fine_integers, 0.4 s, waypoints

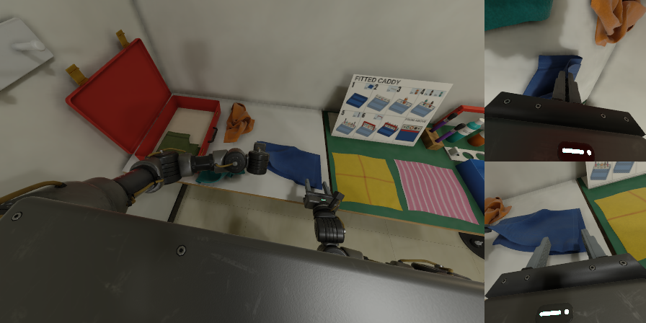R 448 -240 871, 94 0 -34, 0 -100 0, 60. L 568 11 863, 70 0 -71, 71 0 70, 3. Base. Head 10 58. Camera 118 12 1496, 52 9 -85, 17 -98 0
44833,-24041,87074,-25703,41,-17991,6004,56782,1136,86346,17629,17630,7258,302,0,0,0,1748,10133

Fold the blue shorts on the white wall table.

44832,-24037,87079,-25704,42,-17992,6004,57162,2523,85123,17399,17402,7506,0,1,0,0,1751,10127
